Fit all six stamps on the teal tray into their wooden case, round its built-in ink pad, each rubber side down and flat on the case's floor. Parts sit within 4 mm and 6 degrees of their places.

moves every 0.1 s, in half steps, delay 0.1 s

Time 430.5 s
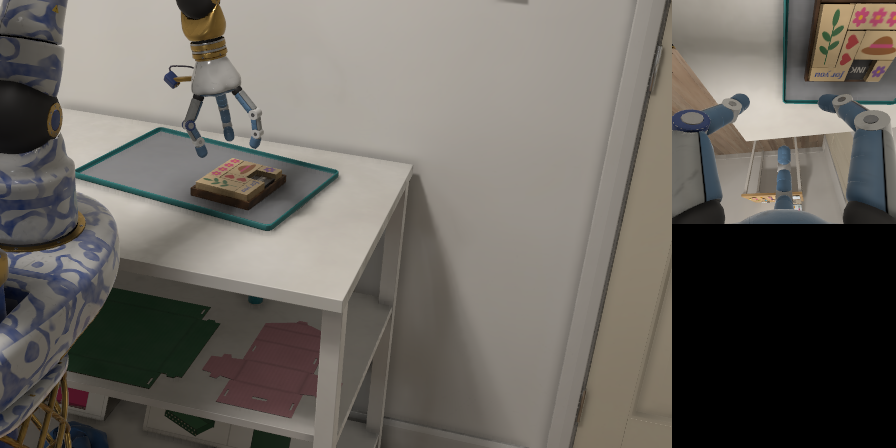C526 R463653641522597492579487560086t500448647i544526647m456526647e411541595

R486496481
hold
hold
hold
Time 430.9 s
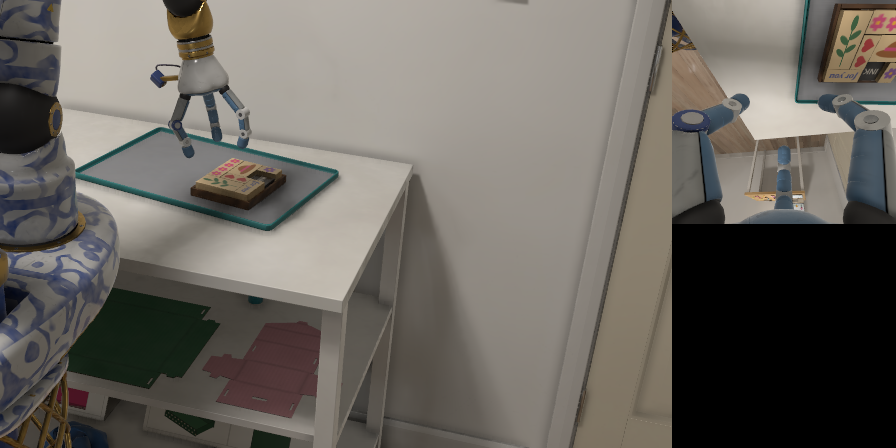C526 R460653637522597491579488560086t500448647i544526647m456526647e410540592

hold
hold
hold
hold
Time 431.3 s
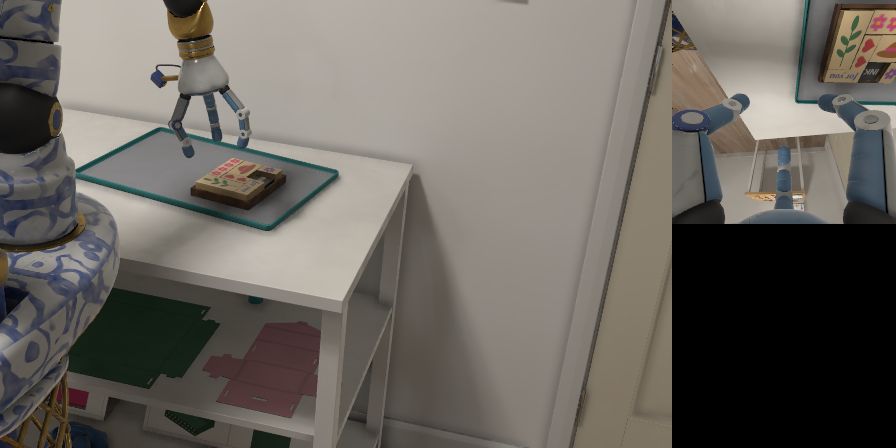C526 R460653637522597490579488560086t500448647i544526647m456526647e410540592

hold
hold
hold
hold
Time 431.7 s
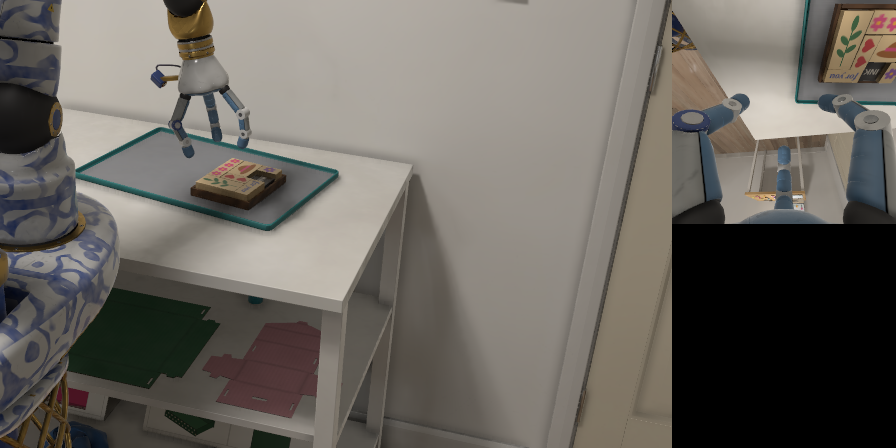C526 R460653637522597490579488560086t500448647i544526647m456526647e410540592

done
